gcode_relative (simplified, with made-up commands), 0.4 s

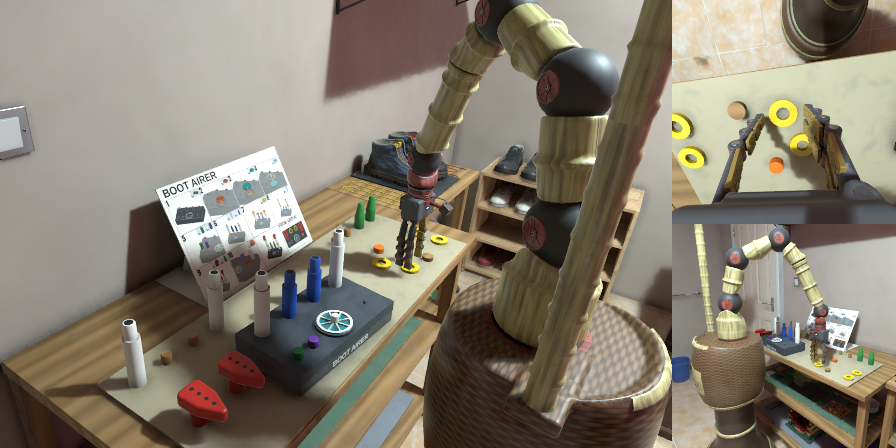R 426 -283 53, -1 0 -100, 3 100 0, 64. Camera -84 816 741, 51 -73 -45, -80 -60 6

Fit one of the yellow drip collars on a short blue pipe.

G91 G1 X0.7 Y-1.2 Z-15.9
